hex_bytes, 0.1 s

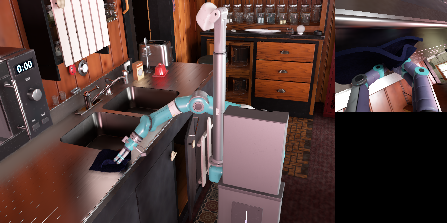R -300 901 1313, -69 67 -27, 3 -35 -93, 4, tips 0 -9 120, 10 9 122, -10 8 122. Camera 1839, -3 45 89, 100 7 0

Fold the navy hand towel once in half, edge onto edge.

7E97FF8197EF7FD813FFF800800800800800800800800800
